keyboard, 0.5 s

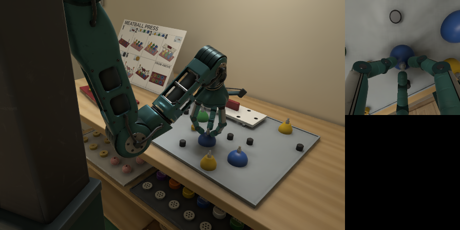R 126 412 691, 0 100 0, -37 0 -93, 23, tips 0 -20 152, 17 10 152, -17 10 153. Base. Camera 468, 2 47 88, 100 -3 0

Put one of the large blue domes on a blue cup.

> f2 x9 thumb 0 4 0 index -3 -2 0 middle 5 -3 0
